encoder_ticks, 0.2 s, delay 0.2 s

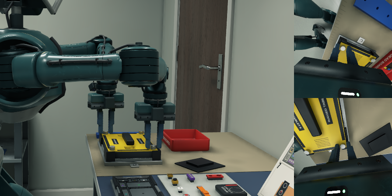R joints 96 32 -99 107 -87 83 163, 421 -93 57, 0 0 -100, 100 3 0, 23. L joints 99 38 -102 134 90 -81 -162, 300 107 58, 1 1 -100, 98 21 1, 23. Torso joints 283. Base. Camera 160 -1318 371, 19 97 -14, 98 -19 3
3139,2408,918,3264,1060,2990,3900,23,3174,2475,892,3568,3078,1125,201,23,283,0,0,2048

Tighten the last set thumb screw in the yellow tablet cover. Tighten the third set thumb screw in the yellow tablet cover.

3133,2408,924,3264,1056,2994,3694,23,3173,2475,893,3566,3080,1125,399,23,283,0,0,2048
